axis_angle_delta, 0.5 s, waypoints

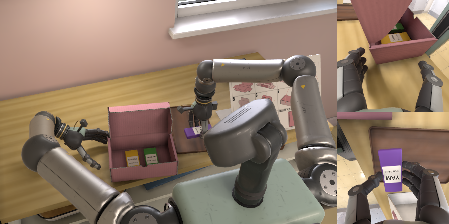R 584 -128 930, 1 0 -100, 100 -6 1, 42, tips 0 -32 145, 23 29 146, 0 28 147, -23 29 146. L 597 260 907, -35 -77 -53, -91 41 1, 123, tips 0 71 145, 23 -70 147, 0 -70 146, -23 -69 146. Base. Camera -329 332 1920, 70 -25 -67, -31 -95 3

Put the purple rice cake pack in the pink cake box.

right position: -10.0 4.2 4.8; rotation: -0.10 -0.08 0.99 37.6; gripper: 2.8; thumb: 0.0 1.0 -0.2; index: 0.0 -0.5 -0.1; middle: 0.0 -0.6 -0.1; ring: 0.0 -0.5 -0.1
left position: 0.0 0.0 0.0; gripper: 12.4; thumb: 0.0 0.1 0.0; index: 0.0 0.0 0.0; middle: 0.0 0.0 0.0; ring: 0.0 0.0 0.0
base: 0.0 0.0 0.0
